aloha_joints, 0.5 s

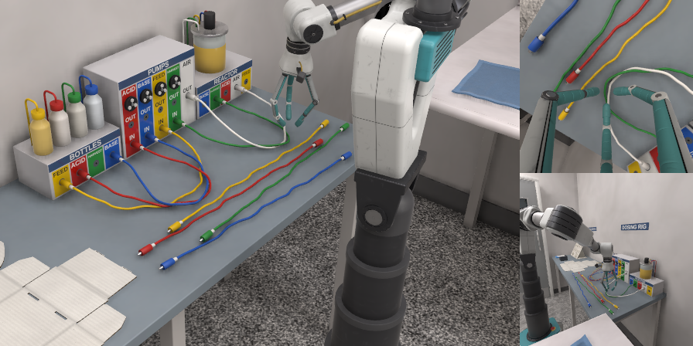R joints 32 85 -59 122 68 -67 38, 399 -457 844, 5 -1 -100, 100 5 5, 29, tips 0 -21 199, 18 11 199, -18 11 200. Torso joints 427. Base. Camera -275 1092 1795, 37 -75 -55, -89 -46 3
[0.552, 1.484, -1.035, 2.130, 1.183, -1.175, 0.655, 0.16, 0.000, -0.021, 0.199, 0.018, 0.011, 0.199, -0.018, 0.011, 0.200, 0.427, 0.000, 0.000, 0.000]

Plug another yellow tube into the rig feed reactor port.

[0.498, 1.554, -1.065, 2.155, 1.202, -1.112, 0.682, 0.16, 0.000, -0.021, 0.199, 0.017, 0.011, 0.199, -0.018, 0.011, 0.200, 0.427, 0.000, 0.000, 0.000]
